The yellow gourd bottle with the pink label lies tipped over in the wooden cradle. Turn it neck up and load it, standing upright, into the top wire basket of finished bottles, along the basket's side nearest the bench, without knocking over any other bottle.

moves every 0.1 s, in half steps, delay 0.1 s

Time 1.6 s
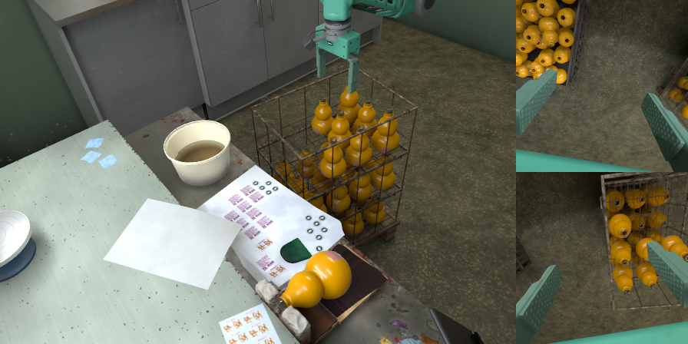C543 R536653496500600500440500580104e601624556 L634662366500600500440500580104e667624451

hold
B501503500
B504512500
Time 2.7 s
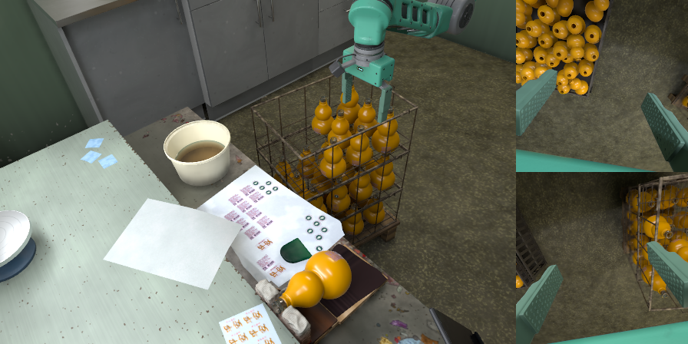C543 R550653459500600500441500580104e613624523 L647662330500600500440500580104e679624418

B515553500
B513546500
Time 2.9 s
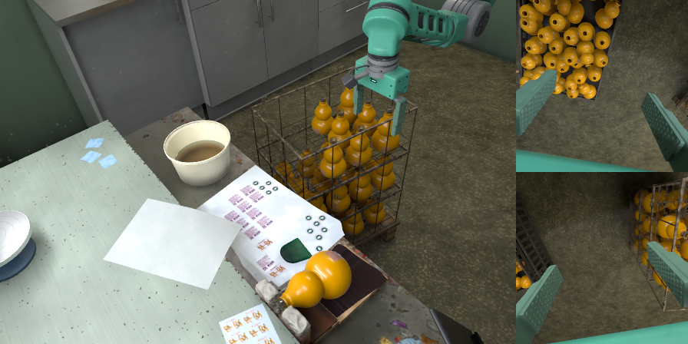C543 R555653446500600500441500580104e618624510 L651662317500600500441500580104e684624405

B511537499
B508527499
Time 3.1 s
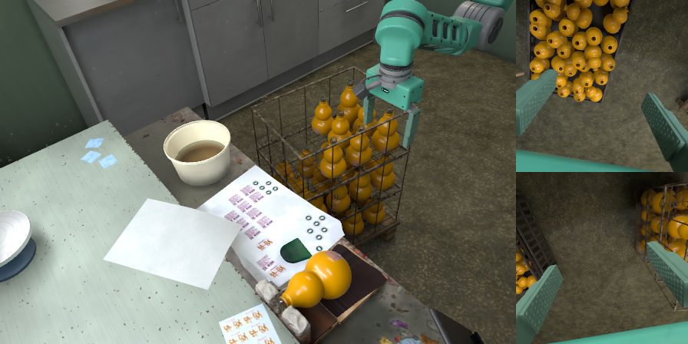C543 R558653437500600500441500581104e622624500 L655662307500600500441500580104e688624394

B503515500
hold
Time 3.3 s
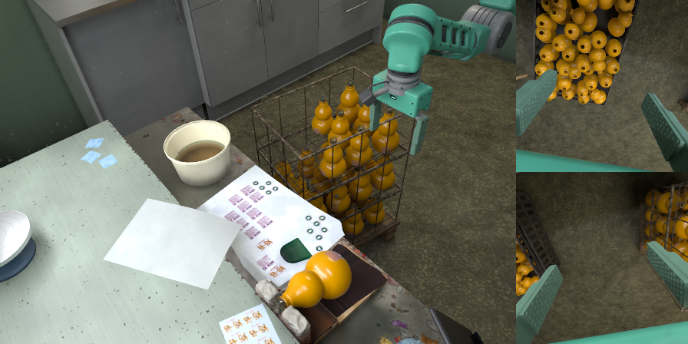C543 R560653432500600500441500581104e624624494 L657662302500600500441500581104e690624388

hold
hold
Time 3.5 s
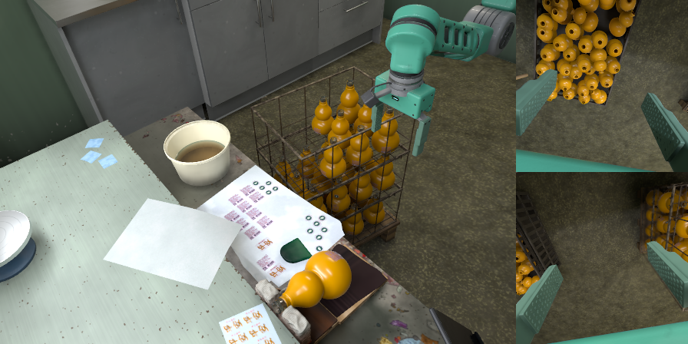C543 R561653432500600500441500581104e625624492 L657662302500600500441500580104e691624387

hold
hold
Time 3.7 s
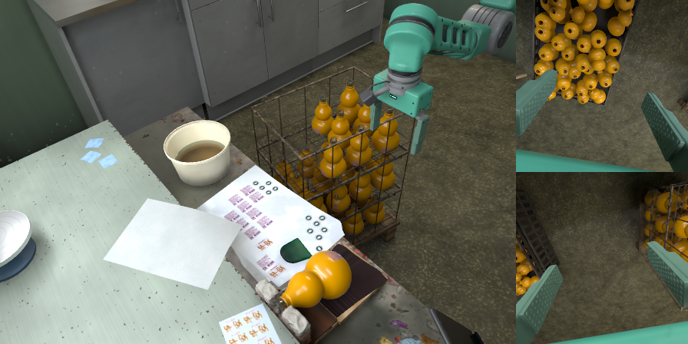C543 R560653432500600500441500581104e625624493 L657662303500600500441500580104e691624387

hold
hold
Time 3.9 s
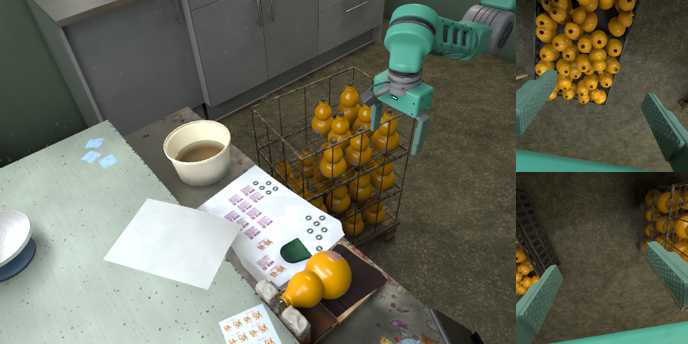C543 R560653432500600500441500581104e625624493 L657662302500600500441500580104e691624387

hold
hold
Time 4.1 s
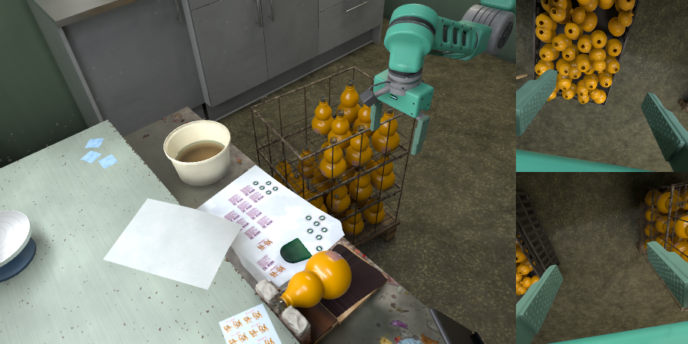C543 R560653432500600500441500581104e625624493 L657662303500600500441500580104e691624387

R490502486500500502500
R479506472497500504500
